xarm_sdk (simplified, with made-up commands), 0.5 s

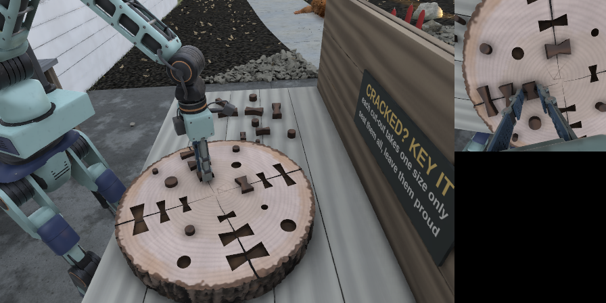R 572 59 91, 0 0 -100, 71 -70 -1, 35. Base. Camera 904 -437 574, -37 72 -59, 91 40 -8
arm.set_servo_cartesian([571.8, 59.3, 91.2, -179.7, -0.1, 45.5])
arm.set_gripper_position(217)
base.move(0.0, 0.0, 0.0)

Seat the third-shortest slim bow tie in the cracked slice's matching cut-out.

arm.set_servo_cartesian([526.4, 126.8, 134.5, -179.5, 0.0, 41.4])
arm.set_gripper_position(192)
